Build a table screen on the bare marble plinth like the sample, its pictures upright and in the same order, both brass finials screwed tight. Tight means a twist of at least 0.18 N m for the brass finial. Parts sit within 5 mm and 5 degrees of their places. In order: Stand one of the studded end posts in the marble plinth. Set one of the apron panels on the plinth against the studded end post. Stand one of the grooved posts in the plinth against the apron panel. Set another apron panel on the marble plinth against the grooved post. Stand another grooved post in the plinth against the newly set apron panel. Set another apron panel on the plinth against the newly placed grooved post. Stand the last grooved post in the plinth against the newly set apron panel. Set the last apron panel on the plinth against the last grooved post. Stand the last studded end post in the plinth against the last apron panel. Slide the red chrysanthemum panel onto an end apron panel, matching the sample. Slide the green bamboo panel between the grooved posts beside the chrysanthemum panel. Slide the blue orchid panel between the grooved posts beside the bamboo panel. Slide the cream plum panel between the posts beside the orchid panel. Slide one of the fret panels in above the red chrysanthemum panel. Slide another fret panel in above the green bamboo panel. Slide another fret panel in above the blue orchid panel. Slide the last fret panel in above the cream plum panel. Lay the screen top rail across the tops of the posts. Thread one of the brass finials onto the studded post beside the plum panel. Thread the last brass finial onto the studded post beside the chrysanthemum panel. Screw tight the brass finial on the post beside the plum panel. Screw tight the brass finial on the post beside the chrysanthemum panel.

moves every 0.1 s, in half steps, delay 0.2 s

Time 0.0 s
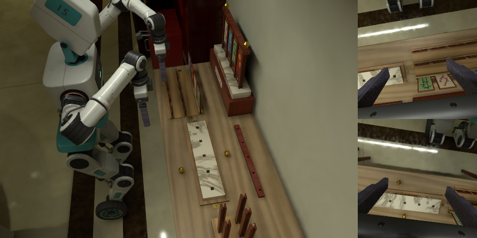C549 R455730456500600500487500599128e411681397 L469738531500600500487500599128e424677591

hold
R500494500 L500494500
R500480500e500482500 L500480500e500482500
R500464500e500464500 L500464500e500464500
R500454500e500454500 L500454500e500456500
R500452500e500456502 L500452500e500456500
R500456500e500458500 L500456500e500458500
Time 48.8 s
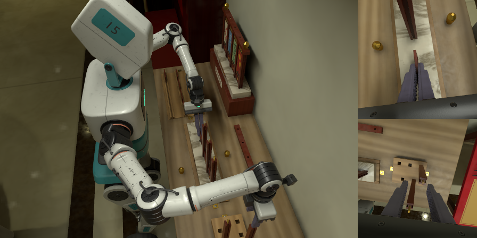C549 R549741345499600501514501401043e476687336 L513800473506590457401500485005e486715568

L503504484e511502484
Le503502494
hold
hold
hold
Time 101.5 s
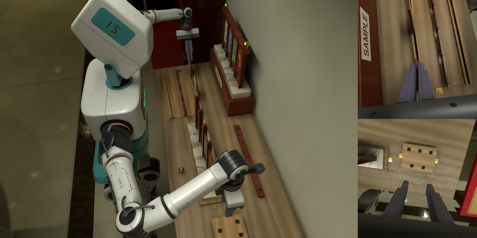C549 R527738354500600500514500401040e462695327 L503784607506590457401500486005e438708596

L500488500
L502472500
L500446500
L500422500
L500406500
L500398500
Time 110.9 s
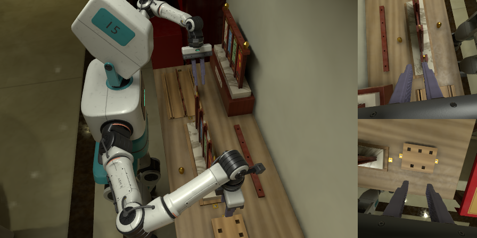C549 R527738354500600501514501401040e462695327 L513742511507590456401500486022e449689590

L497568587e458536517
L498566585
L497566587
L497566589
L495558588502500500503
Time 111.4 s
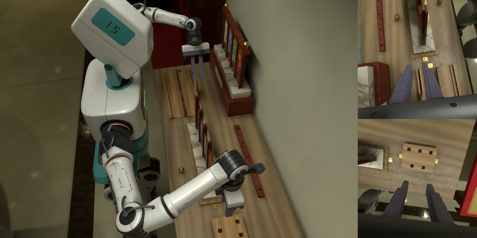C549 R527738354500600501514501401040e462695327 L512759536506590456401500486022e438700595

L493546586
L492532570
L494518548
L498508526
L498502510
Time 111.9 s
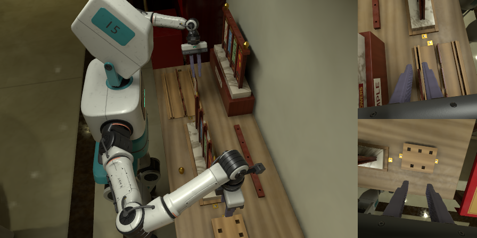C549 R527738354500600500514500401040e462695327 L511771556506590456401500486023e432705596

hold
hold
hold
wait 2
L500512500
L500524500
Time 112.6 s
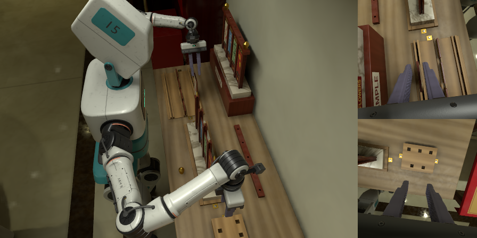C549 R527738354500600500514500401040e462695327 L510772560506590457401500486025e431706596

L500538500
L500546500
L498542500
L500530500
L500516500
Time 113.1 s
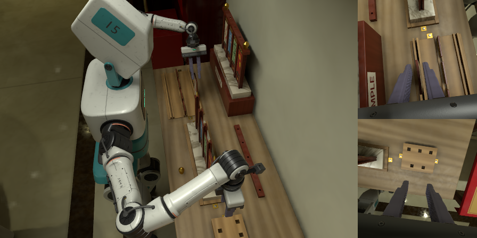C549 R527738354500600500514500401040e462695327 L510781559506590457401500486025e433707596

hold
hold
hold
L502498500500500500475
hold
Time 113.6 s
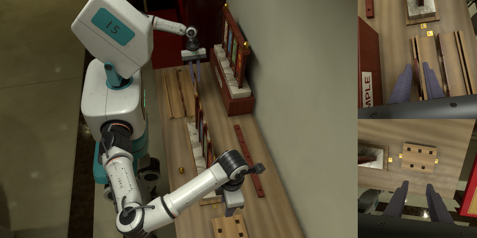C549 R527738354500600500514500401040e462695327 L510784559506590457401500486025e433707596

hold
hold
hold
hold
L500498500
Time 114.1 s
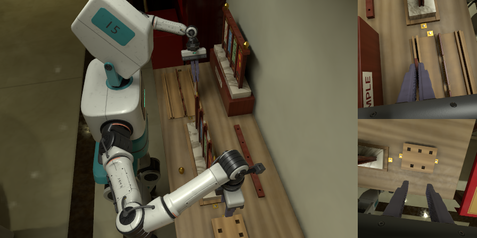C549 R527738354500600500514500401040e462695327 L510784559506590457401500486005e433707596

L500488500
L500472498
L499446496
L500422490
L500410474
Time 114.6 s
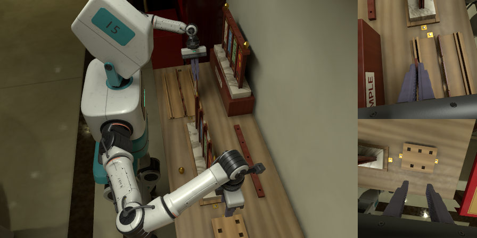C549 R527738354500600500514500401040e462695327 L510779559506590457401500486005e433707596

L500408455500500500500
L500410441
L501412435
L501414435e523466494
L501414435
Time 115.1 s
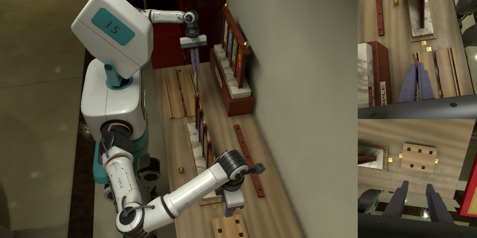C549 R527738354500600500514500401040e462695327 L510753547507590458401501485005e434702596

L501412435
L501414435
L501414435
L501414435
L501414433
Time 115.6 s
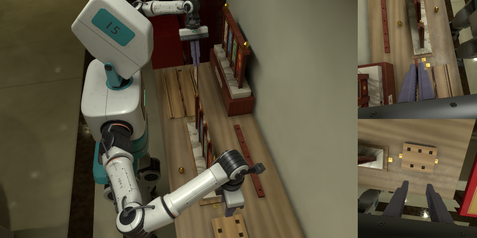C549 R527738354500600500514500401040e462695327 L510729529506590458401500486005e443691592

L501416433e536442470
L503424425e534440465
L502438415e537444460
L502464403e540452458
L505486397e540458456
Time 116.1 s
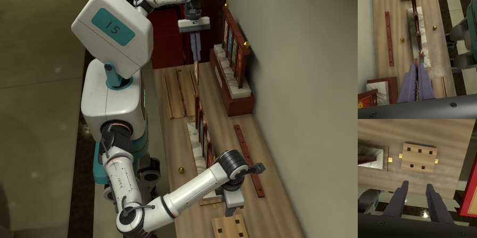C549 R527738354500600500514500401040e462695327 L510708509506590457401500486005e453676583

L505498401
L505504414
L504512440
L503516468
L500510488
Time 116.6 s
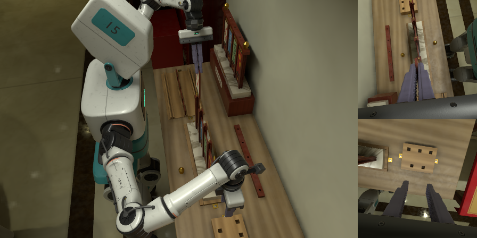C549 R527738354500600500514500401040e462695327 L511707485506590458401500486005e463667572

L500504498
hold
hold
L501510494
L500522488
L500530490
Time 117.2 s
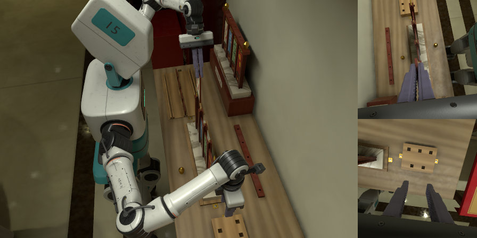C549 R527738354500600500514500401040e462695327 L511709484507590457401500486005e464667572

L499532496
L500524500e497502504
L500516502
L500510500
L500510500
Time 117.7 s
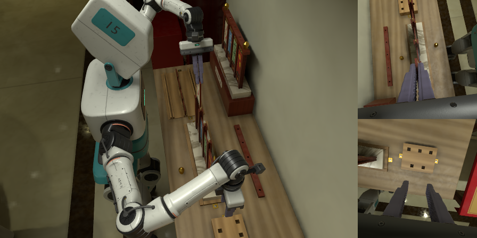C549 R527738354500600500514500401040e462695327 L511716482506590457401500486005e465669572

hold
hold
hold
L500510500
L500526500
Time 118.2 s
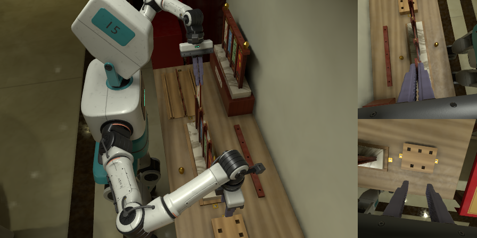C549 R527738354500600500514500401040e462695327 L511718482506590457401500486005e465669572

L500548500
L500566500
L500578500
L500584502e507522509
L500584500
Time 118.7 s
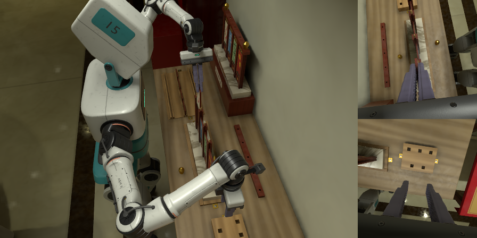C549 R527738354500600500514500401040e462695327 L511732482506590457401500486005e467674574

L500582500
L500582500
L500582502
L500570502
L500554500e511512498
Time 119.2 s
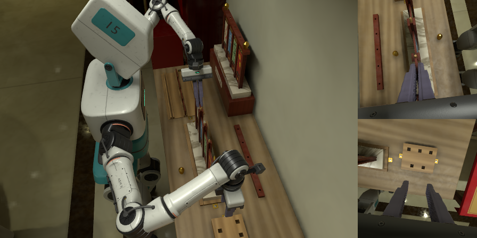C549 R527738354500600500514500401040e462695327 L511755482506590457401500486005e471682576

L500536500
L500524500
L500512500
hold
hold
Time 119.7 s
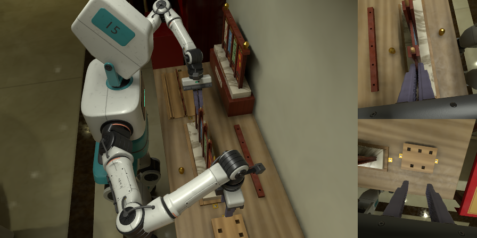C549 R527738354500600500514500401040e462695327 L511764482507590457401500486005e473684575

L500504500500500500517
hold
hold
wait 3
L500492500
L500480502
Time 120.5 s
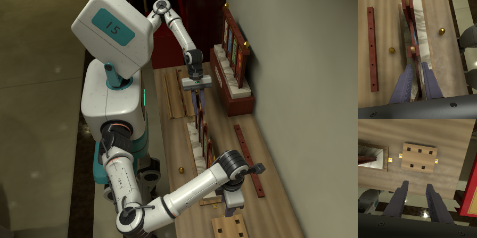C549 R527738354500600500514500401040e462695327 L511765482507590457401500486022e473684575

L500460502
L499436504
L499414504
L499402506e478468500
L492414523e466474510
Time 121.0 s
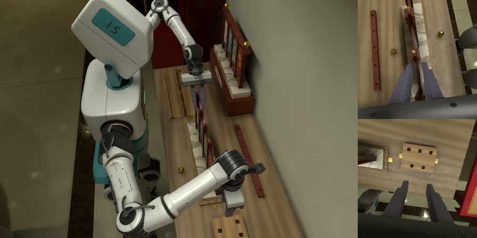C549 R527738354500600500514500401040e462695327 L511754483507590457401501485022e469681576

L481440554
L470472580
L464502591
L464528589502500500503
L468554580
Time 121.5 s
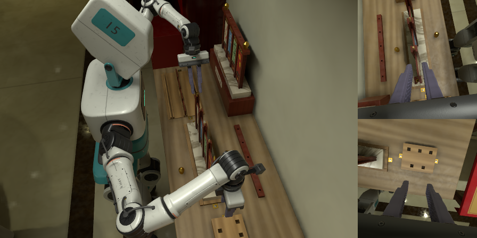C549 R527738354500600501514501401040e462695327 L507737496507590457401501485022e454683586

L474574569
L480588555500500502500
L484594544
L485596540
L485596542
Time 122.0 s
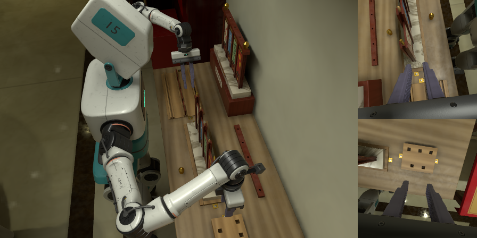C549 R527738354500600501514501401040e462695327 L500755515507590456401500485025e438700595

L485596542
L485596542
L485596540
L485590538
L488582536
